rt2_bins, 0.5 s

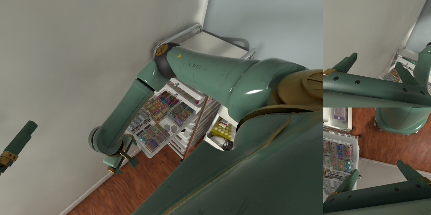R 373 -88 733, -1 -14 -99, -40 91 -12, 110. L 502 90 1041, 65 -76 -6, -76 -65 -1, 110. Camera 131 -50 1336, 44 -41 -80, -69 -72 0

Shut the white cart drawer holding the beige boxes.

0 126 131 105 127 128 129 0 128 128 128 128 128 128 0
